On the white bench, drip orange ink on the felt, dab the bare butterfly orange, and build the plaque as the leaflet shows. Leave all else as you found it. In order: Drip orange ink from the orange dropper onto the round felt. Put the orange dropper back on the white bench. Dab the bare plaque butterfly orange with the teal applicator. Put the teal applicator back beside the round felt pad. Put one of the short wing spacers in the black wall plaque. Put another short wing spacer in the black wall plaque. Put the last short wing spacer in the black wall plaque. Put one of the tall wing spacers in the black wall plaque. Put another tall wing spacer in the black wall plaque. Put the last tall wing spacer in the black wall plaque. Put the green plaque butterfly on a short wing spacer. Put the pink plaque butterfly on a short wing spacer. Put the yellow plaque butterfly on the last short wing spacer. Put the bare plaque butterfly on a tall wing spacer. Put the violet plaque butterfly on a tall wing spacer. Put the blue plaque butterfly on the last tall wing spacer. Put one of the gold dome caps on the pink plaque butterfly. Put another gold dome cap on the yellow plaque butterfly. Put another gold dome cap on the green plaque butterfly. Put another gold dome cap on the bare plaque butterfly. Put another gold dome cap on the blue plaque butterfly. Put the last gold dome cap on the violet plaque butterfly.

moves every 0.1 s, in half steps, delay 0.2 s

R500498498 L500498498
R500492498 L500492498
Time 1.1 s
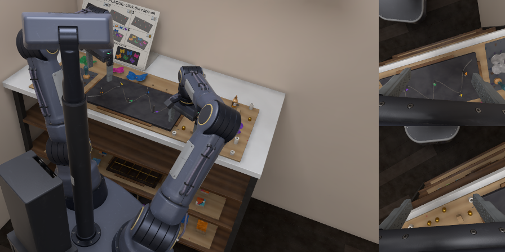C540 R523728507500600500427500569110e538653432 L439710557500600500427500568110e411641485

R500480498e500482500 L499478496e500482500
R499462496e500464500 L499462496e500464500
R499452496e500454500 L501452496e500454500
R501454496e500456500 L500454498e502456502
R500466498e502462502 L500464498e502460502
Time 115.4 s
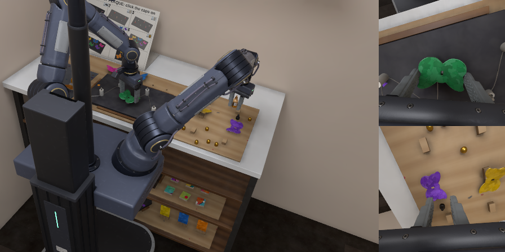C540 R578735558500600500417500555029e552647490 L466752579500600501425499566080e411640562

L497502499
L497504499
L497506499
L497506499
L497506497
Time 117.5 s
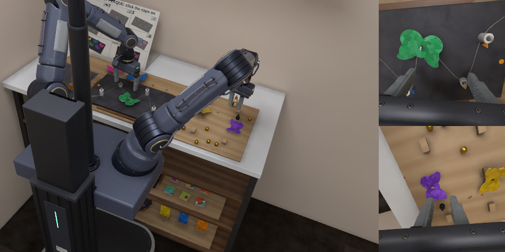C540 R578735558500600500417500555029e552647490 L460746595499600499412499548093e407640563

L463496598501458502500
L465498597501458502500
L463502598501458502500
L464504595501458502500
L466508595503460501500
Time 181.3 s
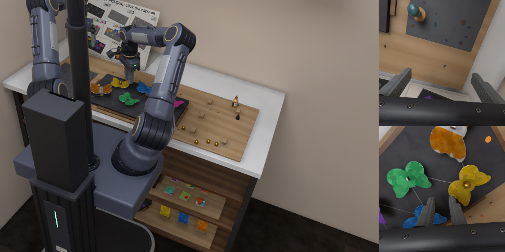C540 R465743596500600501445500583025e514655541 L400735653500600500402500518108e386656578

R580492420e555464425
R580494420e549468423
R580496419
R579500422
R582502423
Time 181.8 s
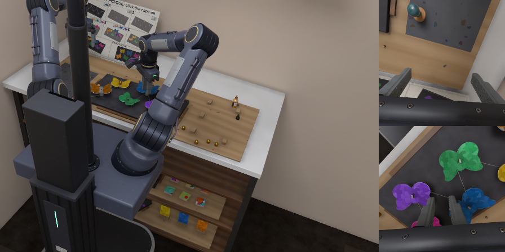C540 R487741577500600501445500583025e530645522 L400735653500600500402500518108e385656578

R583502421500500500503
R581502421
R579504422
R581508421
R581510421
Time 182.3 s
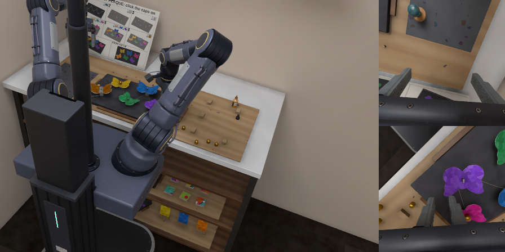C540 R508741557500600501445499583028e536637498 L400735653500600500402500518108e386656578

R579512422
R575514424
R576520425
R568524433
R551526450
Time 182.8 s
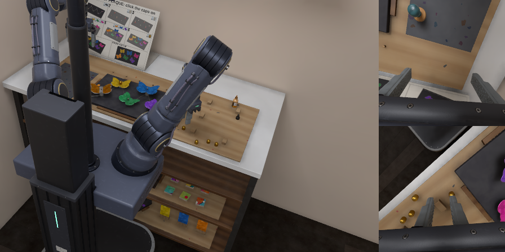C540 R529744537500600501445499583028e532633479 L400735653500600500402500518108e386656578

R529522469
R512512487
R502504495
hold
hold
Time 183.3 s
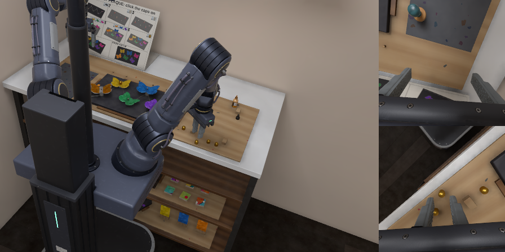C540 R541750526500600501445499583028e531632475 L400735653500600500402500518108e386656578

R502512499
R504528500
R503542501e542522526
R500544500
R499536498
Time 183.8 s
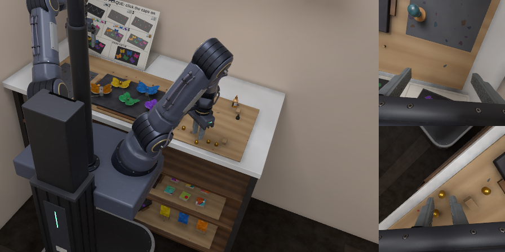C540 R541753526500600500445500583028e534633477 L400735653500600500402500518108e386656578

R499522498500500500500
R500510500
hold
hold
R501498497500500500472
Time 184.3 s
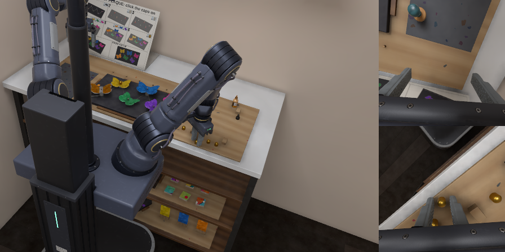C540 R541761527500600500445500584028e541638483 L400735653500600500402500518108e386656578

hold
hold
R499500498
hold
hold
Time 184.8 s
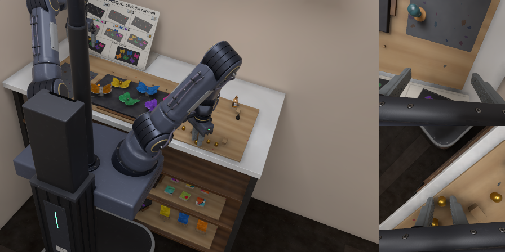C540 R541761527500600500445500584024e541638483 L400735653500600500402500518108e386656578

hold
hold
R496474501
R488450507
R462436523
R437440542
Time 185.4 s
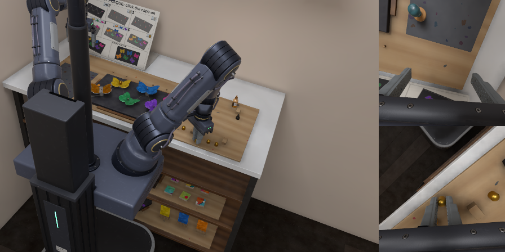C540 R541758527500600500445500584015e540637482 L400735653500600500402500518108e386656578

R418452555
R412466562
R407478564
R407484564
R405488565
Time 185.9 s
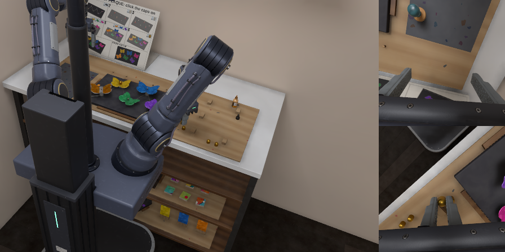C540 R522745540500600500445500584015e534634482 L400735653500600500402500518108e386656578

R407492564
R407496564e498524593
R405500565e488528597
R407502564e475528596
R407504564e463528594
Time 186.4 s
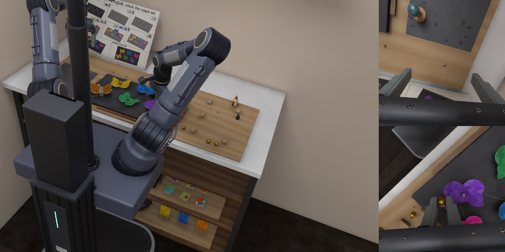C540 R497743557500600500445500584015e535638503 L400735653500600500402500518108e386656578

R407508564e454530591
R408512561e447534585
R417516556e447534574
R434520545e455532560
R463522525
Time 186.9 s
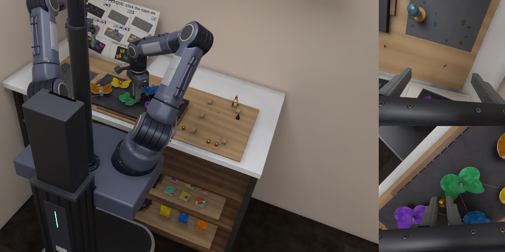C540 R472746574500600500445500584015e524646527 L400735653500600500402500518108e386656578

R485522510
R498514501
hold
hold
hold
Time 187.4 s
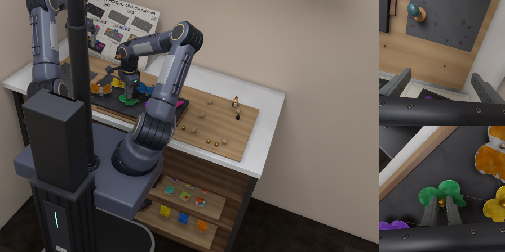C540 R465751579500600500445500584015e517651537 L400735653500600500402500518108e385656578

hold
hold
R503498497
hold
R503498497
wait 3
R501502497
R501504497
R501506497
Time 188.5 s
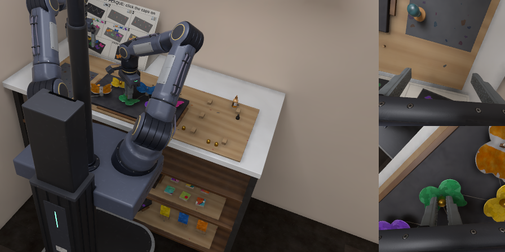C540 R465751579500600500445500584015e517651536 L400735653500600500402500518108e385656578

R501504497
R501504497
R501506497
R499508498
R501508497
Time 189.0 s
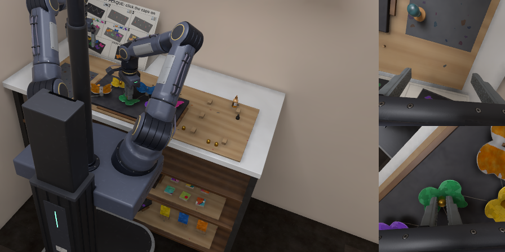C540 R465752579500600500445500584015e517651537 L400735653500600500402500518108e385656578

R501508497
R501508497
R501508497
R501510497
hold
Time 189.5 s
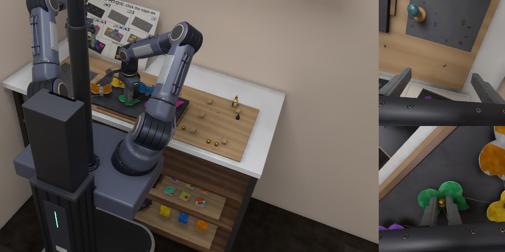C540 R465754579500600500445500584015e517652538 L400735653500600500402500518108e385656578

hold
R502506499
R502502499
R502498499
R502496499
R502494499
hold
hold
R501498497
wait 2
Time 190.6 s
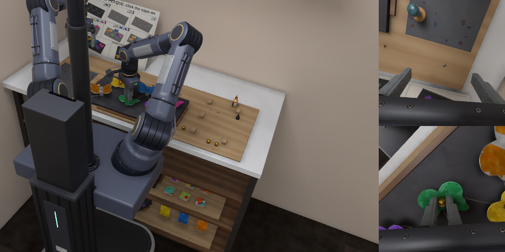C540 R465754579500600500445500584015e517652538 L400735653500600500402500518108e385656578

hold
R501498497500500500510
hold
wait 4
R503492497
R510476494
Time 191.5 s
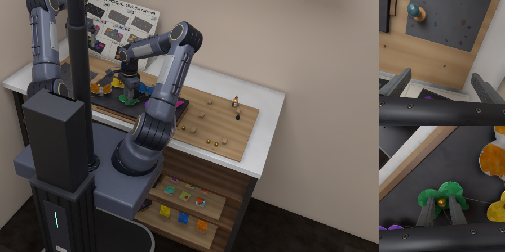C540 R465754579500600500445500584025e517652538 L400735653500600500402500518108e385656578

R525462486500504500500
R553460471500510500500
R576468458500516500500
R590478450500518500500
R591486447500518500500e547476428
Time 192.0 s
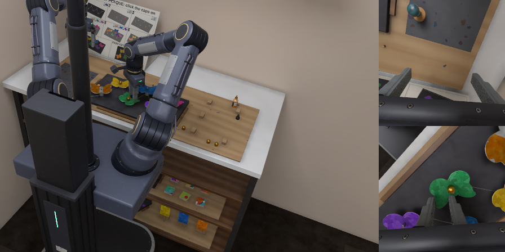C540 R473747575500600500449500586025e520648531 L400735653500600500402500518108e386656578

R593490447500520500500e546478426
R594494449500520500503e536480426
R594498449499520498500e528482427
R591502447497520499500
R593504447498520501500
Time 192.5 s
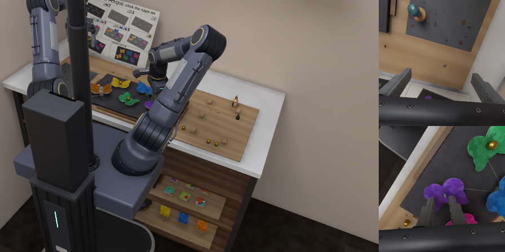C540 R497744562500600501465499594025e532640511 L400735653500600500402500518108e385656578

R594506449500520500500
R592512449500518500500
R580518456499516498500
R556522468499510498500
R533520479
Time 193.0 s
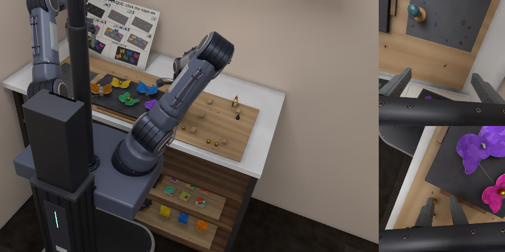C540 R521747550499600500482500598028e536636493 L400735653500600500402500518108e385656578

R513512490
hold
hold
hold
hold
hold
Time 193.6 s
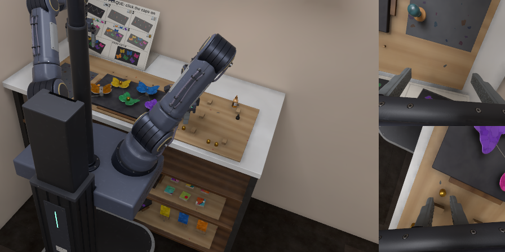C540 R527750546500600500485500599028e537637491 L400735653500600500402500518108e386656578

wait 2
R500514500
R501530502
R503542501
R502544499
R501536497
R499524498
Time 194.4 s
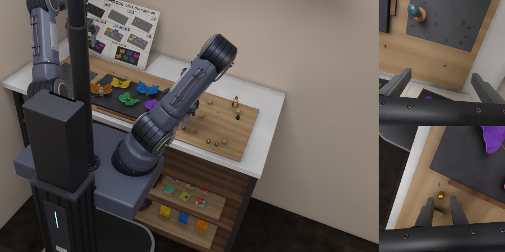C540 R528756547500600500485500599028e540639496 L400735653500600500402500518108e386656578

R499510498
hold
hold
R499498498500500500472
hold
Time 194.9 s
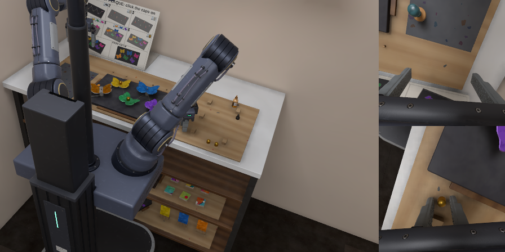C540 R528761547500600500485500599028e541641500 L400735653500600500402500518108e386656578

R501500497
hold
hold
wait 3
R496476501
R487450505
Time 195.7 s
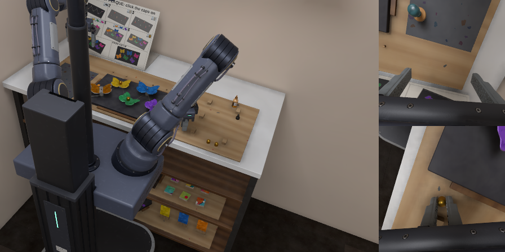C540 R528761547500600500485500599015e541641500 L400735653500600500402500518108e386656578

R461434515500498500500e482480475
R435438527500496500500e483488494
R414448538500494500500
R403460544500492500500
R397472544501490502500
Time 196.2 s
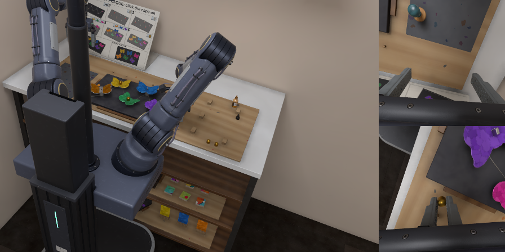C540 R521750550500600500483500599015e538637496 L400735653500600500402500518108e385656578

R395478545501490502500
R397484544500490500500
R398488546500492500500
R396492547501492502500e464522578
R397494544501490502500e461524575
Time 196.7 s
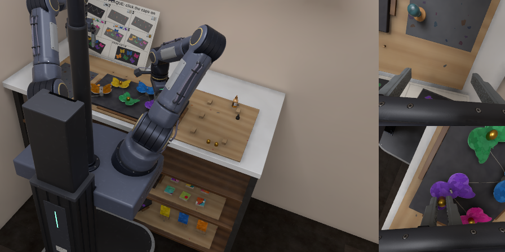C540 R494743562501600500475501597015e531638509 L400735653500600500402500518108e386656578

R399496544501490502500e451526573
R396498547500490500500e439528571
R400500545502492499500e435532566
R399502544503492501500
R399504544501490502500
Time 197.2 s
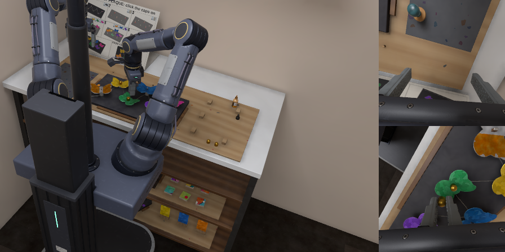C540 R466741574500600499467501594015e518645529 L400735653500600500402500518108e386656578

R401508545501490502500
R410510539500492500500
R429512532502496499500
R460516518503498501500e466528524
R483520507e489520517
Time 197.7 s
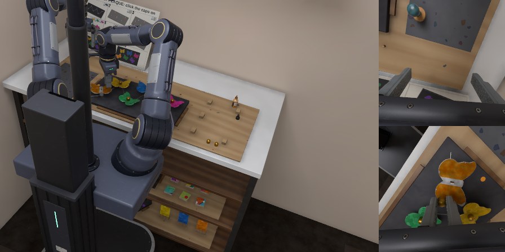C540 R442743585500600499460501592015e498654543 L400735653500600500402500518108e385656578

R497514499
hold
hold
hold
hold
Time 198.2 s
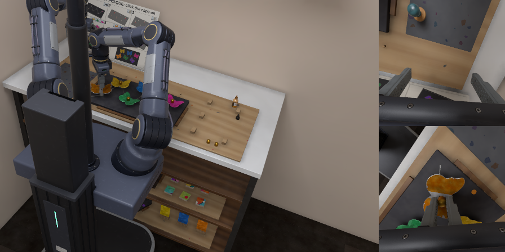C540 R434747588500600500459500591015e493658546 L400735653500600500402500518108e386656578

hold
R503498497
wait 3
R501500497
R501506497
R501508497
R501508497
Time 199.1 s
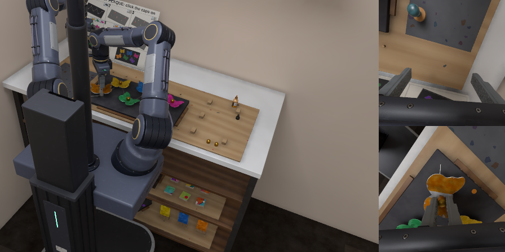C540 R434747588500600500459500591015e494658546 L400735653500600500402500518108e386656578

R501506497
R501508497
R502510499502500499500
R502510499
R502508499
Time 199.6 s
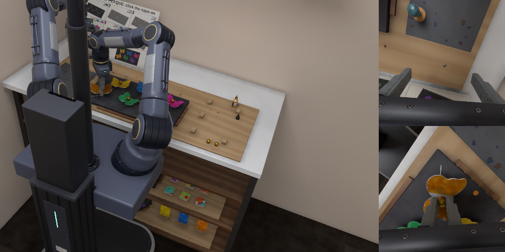C540 R434749588500600499459501591015e493659547 L400735653500600500402500518108e386656578

R502510499
hold
hold
R501506502
R501502502
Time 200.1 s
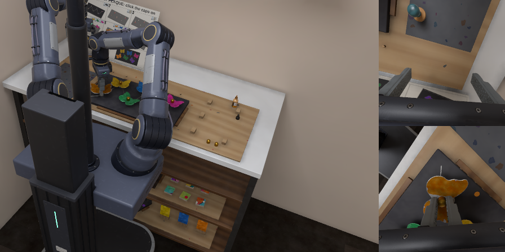C540 R434750588500600500459500591015e493659547 L400735653500600500402500518108e386656578

R501500502
R503496501
R503494501
hold
hold
hold
R501498497500500500500
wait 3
R501498497500500500510
hold
hold
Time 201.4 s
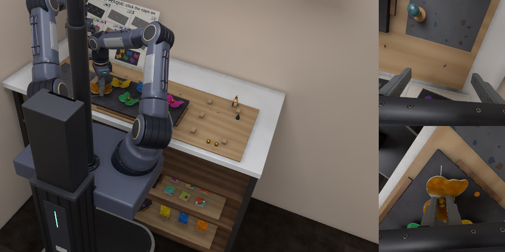C540 R434750588500600499459501591015e493659547 L400735653500600500402500518108e386656578

hold
R501490497
R502468499
R513450495502500499500
R537450479
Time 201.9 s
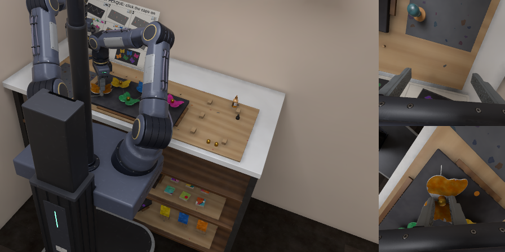C540 R434749588500600499459501591025e493659547 L400735653500600500402500518108e386656578

R564462465
R585472454500502500500e573462457
R600482448
R607488444500504500500
R605492444
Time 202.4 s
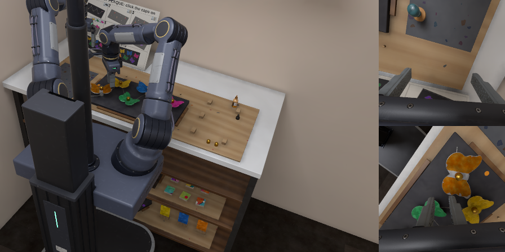C540 R449739581500600500460500592025e504650538 L400735653500600500402500518108e386656578

R605494444
R605498444498502501500e566476432
R602500443498504501500e560480427
R603500445e549482423
R605502444499502498500e541482418
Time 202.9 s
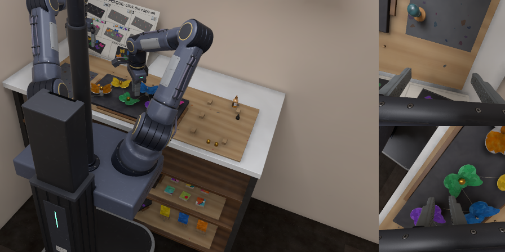C540 R476737568500600500462500592025e523641520 L400735653500600500402500518108e385656578

R603504445499502498503e532484417
R603504445500504500500e522486419
R603506445
R603508445500502500500
R603510445499502498500
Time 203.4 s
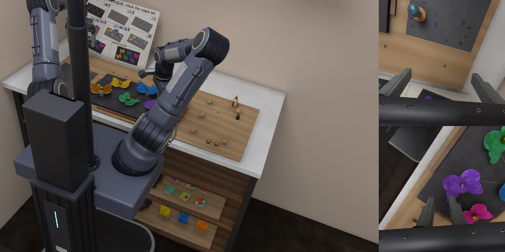C540 R503738554500600500464499593025e533636498 L400735653500600500402500518108e385656578

R603510445499504498500
R601512446
R601516446500502500500
R601520446500502500500
R600524448
